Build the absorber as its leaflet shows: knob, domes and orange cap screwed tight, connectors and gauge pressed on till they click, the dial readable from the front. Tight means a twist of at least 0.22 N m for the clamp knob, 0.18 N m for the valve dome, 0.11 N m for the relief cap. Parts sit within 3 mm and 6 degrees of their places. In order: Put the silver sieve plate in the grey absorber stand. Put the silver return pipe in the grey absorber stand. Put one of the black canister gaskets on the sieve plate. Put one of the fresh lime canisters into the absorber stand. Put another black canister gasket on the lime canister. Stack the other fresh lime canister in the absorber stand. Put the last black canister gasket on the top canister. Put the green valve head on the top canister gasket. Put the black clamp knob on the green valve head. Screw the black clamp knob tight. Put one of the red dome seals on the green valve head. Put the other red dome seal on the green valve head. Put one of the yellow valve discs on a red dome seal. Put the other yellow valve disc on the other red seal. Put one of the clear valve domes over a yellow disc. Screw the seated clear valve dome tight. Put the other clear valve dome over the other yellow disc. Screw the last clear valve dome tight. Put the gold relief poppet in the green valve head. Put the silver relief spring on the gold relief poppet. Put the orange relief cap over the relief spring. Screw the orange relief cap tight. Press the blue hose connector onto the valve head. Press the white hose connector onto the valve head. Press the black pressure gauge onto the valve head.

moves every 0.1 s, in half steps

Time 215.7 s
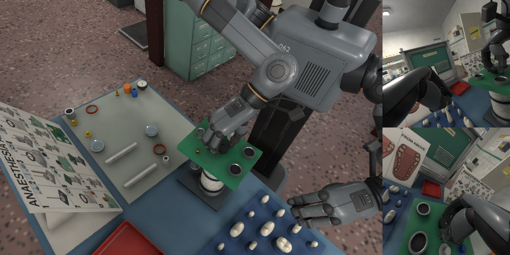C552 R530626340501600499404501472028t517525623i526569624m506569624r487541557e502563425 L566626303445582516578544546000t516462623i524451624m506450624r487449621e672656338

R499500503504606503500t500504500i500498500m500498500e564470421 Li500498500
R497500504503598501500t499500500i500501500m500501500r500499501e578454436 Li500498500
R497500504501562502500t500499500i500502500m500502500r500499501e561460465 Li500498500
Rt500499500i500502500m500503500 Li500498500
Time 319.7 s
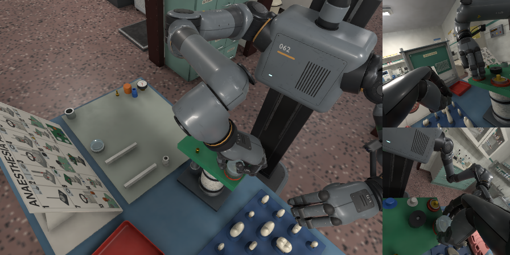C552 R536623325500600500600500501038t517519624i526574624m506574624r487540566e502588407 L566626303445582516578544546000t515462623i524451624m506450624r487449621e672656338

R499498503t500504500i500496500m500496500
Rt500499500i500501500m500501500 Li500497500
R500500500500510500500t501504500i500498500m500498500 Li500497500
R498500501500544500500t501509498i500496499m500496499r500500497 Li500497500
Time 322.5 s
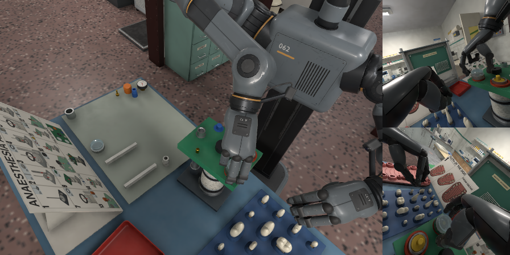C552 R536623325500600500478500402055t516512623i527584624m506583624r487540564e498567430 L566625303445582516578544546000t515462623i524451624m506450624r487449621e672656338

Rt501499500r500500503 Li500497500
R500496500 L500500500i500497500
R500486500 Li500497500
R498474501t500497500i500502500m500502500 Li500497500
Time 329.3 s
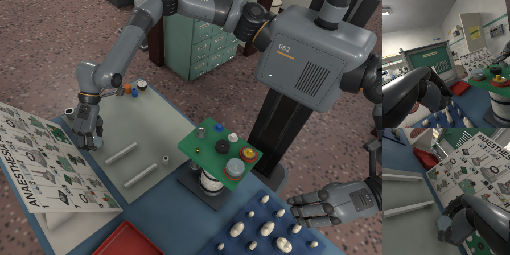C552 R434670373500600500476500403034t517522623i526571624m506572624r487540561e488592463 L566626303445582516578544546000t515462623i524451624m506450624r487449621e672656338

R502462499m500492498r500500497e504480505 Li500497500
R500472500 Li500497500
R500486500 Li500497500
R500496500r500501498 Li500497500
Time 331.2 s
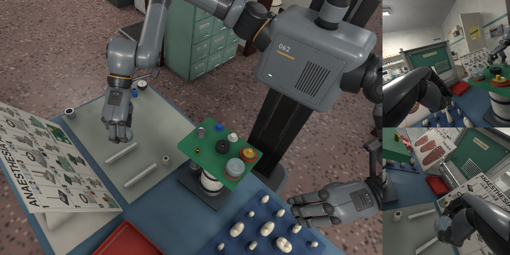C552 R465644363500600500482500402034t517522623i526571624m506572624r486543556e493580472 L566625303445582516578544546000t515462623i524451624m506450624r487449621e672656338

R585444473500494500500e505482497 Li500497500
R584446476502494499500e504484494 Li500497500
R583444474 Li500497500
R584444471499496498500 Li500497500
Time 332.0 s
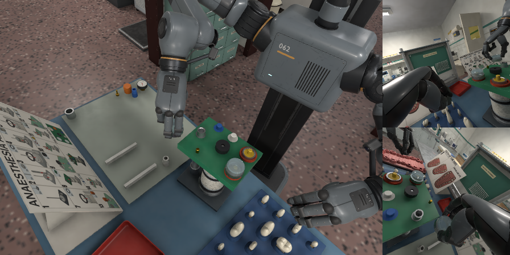C552 R502620351500600500489500401034t517522623i526571624m506572624r486543556e494572465 L566625303445582516578544546000t515462623i524451624m506450624r487449621e672656338

R590462471500496500500e504472461
R595470471499496498500e504476456
R598480469499494498500e505478449 Li500497500
R596488470500494500500 Li500497500
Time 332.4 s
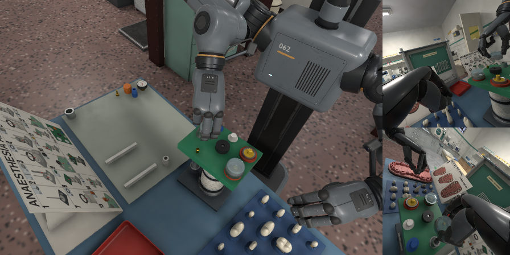C552 R523613345500600500493500400034t517522623i526571624m506572624r486543556e495567455 L566626303445582516578544546000t515462623i524451624m506450624r487449621e672656338

R598494469500494500500 Li500497500
R596500470 Li500497500
R581510475499496498500 Li500497500
R559524483499496498500e509492458 Li500497500
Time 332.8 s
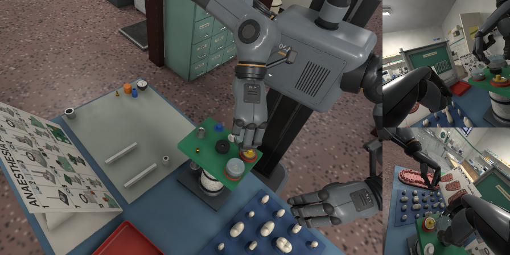C552 R543613338500600500496500400034t517522623i526571624m506572624r486543556e497564442 L566626303445582516578544546000t515462623i524451624m506450624r487449621e672656338

R530530493 Li500497500
R508526498 Li500497500
R500516500 Li500497500
Li500497500
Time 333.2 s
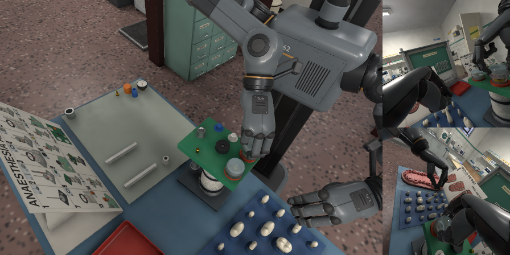C552 R547619337501600500497500400034t517522623i526571624m506572624r486543556e497564438 L566626303445582516578544546000t515462623i524451624m506450624r487449621e672655338

Li500497500
Li500497500
Li500498500
hold
hold
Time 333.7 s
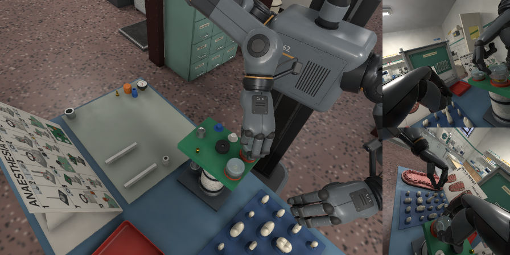C552 R547619337501600500497500400034t517522623i526571624m506572624r486543556e497564438 L566626303445582516578544546000t515462623i524451624m506450624r487449621e672655338

R498506501496500500500 Li500497500
R498514501492500497500 Li500497500
R501516502 Li500497500
R501514502 Li500497500
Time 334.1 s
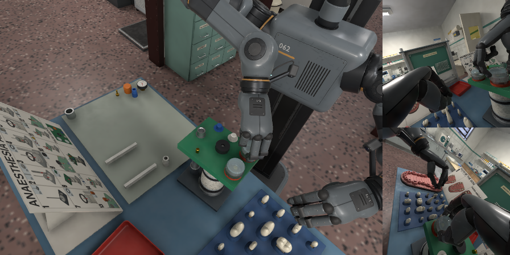C552 R547621337502600496497496400034t517522623i526571624m506572624r486543556e496566439 L566625303445582516578544546000t515462623i524451624m506450624r487449621e672655338

R500508500 Li500497500
R500504500 Li500497500
Li500497500
Li500497500
R500502500500506500500 Li500497500
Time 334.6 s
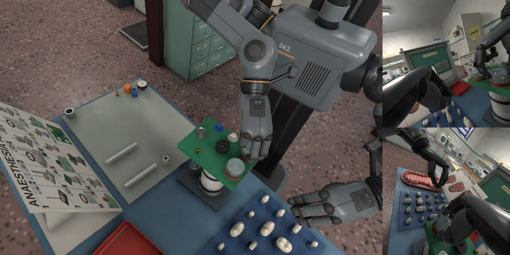C552 R547622337502600496497496400034t517522623i526571624m506572624r486543556e496566439 L566625303445582516577544546000t515462623i524451624m506450624r487449621e672655338

R500502500500536500500t500513498i500493499 Li500497500
R500502500501570497500e521478466 Li500497500
R500502500503588496500t500512498 Li500497500
R499502498503590496500 Li500498500
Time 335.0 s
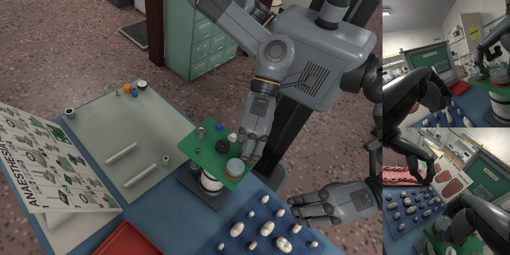C552 R547622337502600496463497407034t516522623i526572624m506572624r486543556e500562432 L566626303445582516578544546000t515462623i524451624m506450624r487449621e672656338

R497504499501588497500e546468434
R498504501502590499500m500493498
R498504501504590498500 Li500497500
R497504499504590498500t501510498i500496499m500495499e558484435 Li500497500
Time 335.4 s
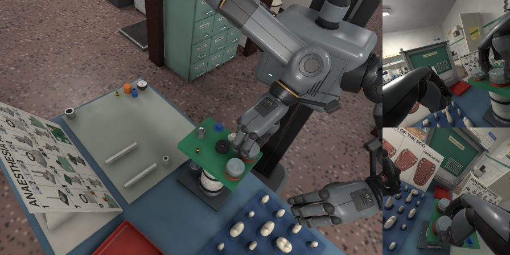C552 R547622336502600496409500458034t516521623i526571624m506572624r486543556e510557418 L566625303445582516577544546000t515462623i524451624m506450624r487449621e672656338

R497504499504590498500t500503500i500499500m500498500 Li500497500
R498502501504582498500t501500500i500501500m500501500e556488449 Li500497500
R500502500502550499500t500499500i500502500m500502500e541482474 Li500497500
Rt500499500i500503500m500502500 Li500497500
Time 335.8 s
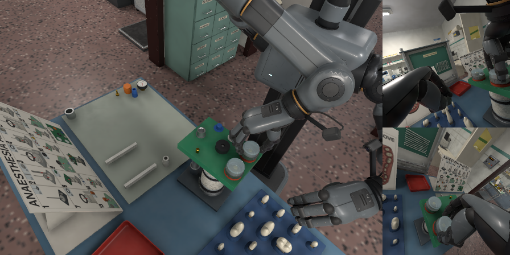C552 R547622336502600496401502511037t516519624i526572624m506573624r486543556e521553409 L566626303445582516578544546000t515462623i524451624m506450624r487449621e672655338

R499502503504504503500t500498500i500503500m500503500e514492496 Li500497500
R499502503508496503500t501495500i501506500m500506500r500499502e514496496 Li500497500
R500500500505458502500t501493499i501507500m500507500r500499505 Li500497500
R500498500503420501500t501495499r500497506 Li500497500
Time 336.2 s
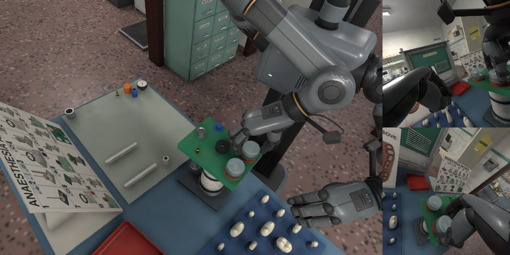C552 R547622337500600500400500507045t516516624i526576624m506577624r487542557e521553410 L566626303445582516578544546000t515462623i524451624m506450624r487449621e672656338

R500498504500402500500t501498500r500498506 Li500497500
R500500504499400498500r500499505 Li500497500
R502500504499398498500r500500504 Li500498500
R501500502499398498500
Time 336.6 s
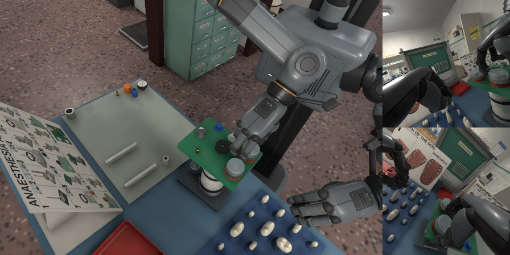C552 R546622337500600501421500439052t517512623i527580624m506581624r487540565e507557423 L566625304445582516578544546000t515462623i524451624m506450624r487449621e672656338

R500500500499398498500
R503500496498396496500m500504501e455536568 Li500497500
R500502496498400496500m500506501 Li500497500
R498502496499404498500m500504501 Li500497500
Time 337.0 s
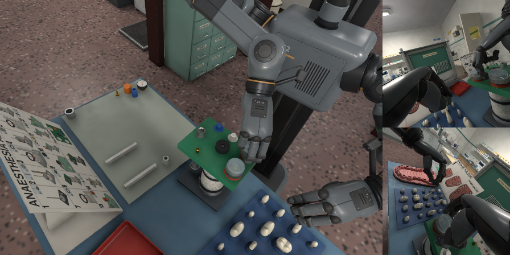C552 R547622337499600501494501400052t517512624i527580624m506581624r487540566e497564437 L566625303445582516578544546000t515462623i524451624m506450624r487449621e672656338

R497498499499408498500m500501500 Li500497500
R497496499499410498500m500499500e477552493 Li500497500
R497498499499410498500e476568474 Li500497500
R497500499501406497500 Li500497500
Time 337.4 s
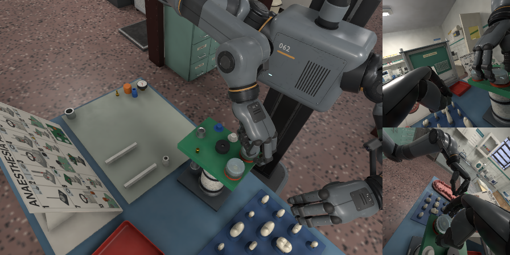C552 R546622337499600500559501419052t517512624i527580624m506581625r487540566e493575436 L566625303445582516577544546000t515462623i524451624m506450624r487449621e672655338

R499500498501402497500 Li500497500
R501498497501400497500 Li500497500
R502498499502398499500t500505500i500495500m500495500e523540414 Li500497500
R502500499502398499500 Li500497500
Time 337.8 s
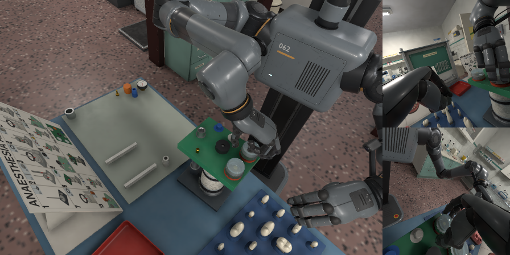C552 R546622337499600499598501481051t517513624i527580624m506580625r487540566e494586422 L566626303445582516578544546000t515462623i524451624m506450624r487449621e672656338

R502500499502420499500t500505500m500495500e534516431 Li500497500
R502500499502460499500t500504500i500496500m500495500 Li500497500
R501498502t500504500i500496500m500495500 Li500498500
Rt500504500i500496500m500495500
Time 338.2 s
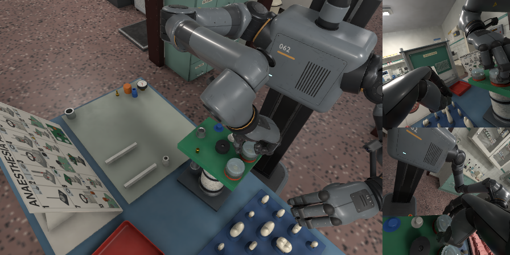C552 R546622337500600500598500517039t517519624i526574624m506574625r487540566e499588412 L566626303445582516577544546000t515462623i524451624m506450624r487449621e672656338

Rt500504500i500501500m500501500
Rt500504500m500501500 Li500497500
Rt500502500i500499500m500497499 Li500497500
R500500500500526500500t500506499i500495500m500493499r500500498 Li500497500
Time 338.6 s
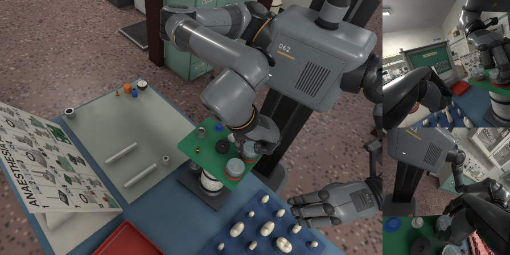C552 R546622337500600500599500517037t517522624i526575625m506575625r487540566e499588412 L566626303445582516578544546000t515462623i524451624m506450624r487449621e672656338

R501500502500568500500t500510498i499492499m500491498r500500497e471482560 Li500497500
R499500503500594500500t500512497m500492498 Li500497500
R498500501500602500500t501513497i499493499m500491498r500500497 Li500497500
R498500501500602500500r500500497 Li500497500
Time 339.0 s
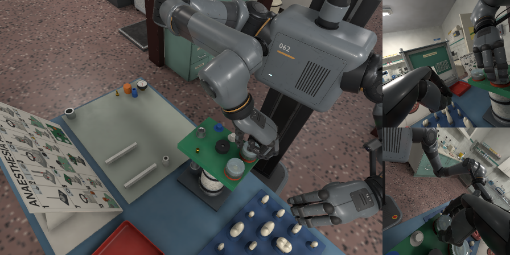C552 R546622337499600501590501457034t517522623i526573625m506573625r487540563e493583427 L566625303445582516578544546000t515462623i524451624m506450624r487449621e672656338

R498500501500598500500e496448571 Li500497500
R498500501499596498500r500500497 Li500497500
R498500501498594501500 Li500497500
R498500501500592500500 Li500497500
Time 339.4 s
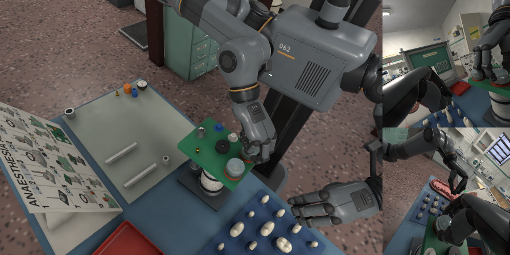C552 R547622337500600501539501408034t517522623i526573625m506573625r487540560e493572438 L566625303445582516577544546000t515462623i524451624m506450624r487449621e672656338

R498500501500594500500r500501498 Li500497500
R499500498501598502500e522464472 Li500497500
R497500499501600502500 Li500498500
R497500499501602502500r500501499
